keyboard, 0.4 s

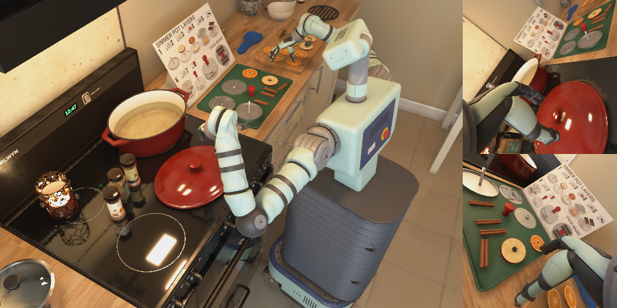R 239 989 1569, 1 100 1, -99 1 10, 81, tips 13 -10 103, 18 89 104, 3 90 105. L -62 892 914, -1 100 0, 54 0 -84, 62, tips 13 -2 104, 20 -77 106, 5 -76 105. Base. Camera 1996, 0 71 70, 100 -1 0

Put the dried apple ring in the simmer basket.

R> a50 f28 s32 q11 L> r1
